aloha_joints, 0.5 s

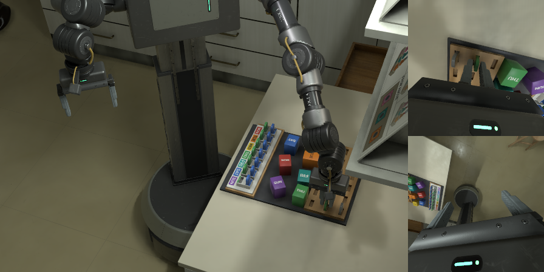R joints 141 27 -135 87 -78 45 136, 542 -327 521, 0 0 -100, 0 -100 0, 110. L joints 75 8 -129 24 -56 29 84, 660 303 49, 0 0 -100, -58 -81 0, 16. Torso joints 876. Base. Camera 1781 -226 1606, -69 10 -71, 22 97 -7
[1.309, 0.139, -2.257, 0.415, -0.978, 0.504, 1.473, 0.15, 2.464, 0.473, -2.358, 1.512, -1.354, 0.780, 2.378, 1.00, 0.876, 0.000, 0.000, 0.000]

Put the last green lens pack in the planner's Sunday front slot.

[1.307, 0.138, -2.262, 0.411, -0.974, 0.507, 1.475, 0.00, 2.464, 0.473, -2.358, 1.512, -1.354, 0.780, 2.378, 1.00, 0.876, 0.000, 0.000, 0.000]
